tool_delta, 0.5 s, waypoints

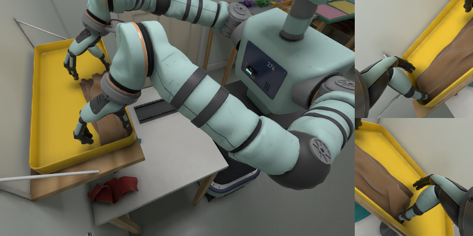R -230 329 401, 0 100 0, -91 0 -41, 75, tips 12 -5 104, 18 83 105, 3 83 106. L -141 329 206, 0 100 0, 91 0 41, 65, tips 12 -1 104, 18 -78 105, 4 -78 105. Base. Camera 709, 2 80 59, 100 -3 0

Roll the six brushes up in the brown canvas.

R500507500500500500501t500501501i500500500m500501500 L506495500500500500501t500500500i500500500m500500500 B500500500
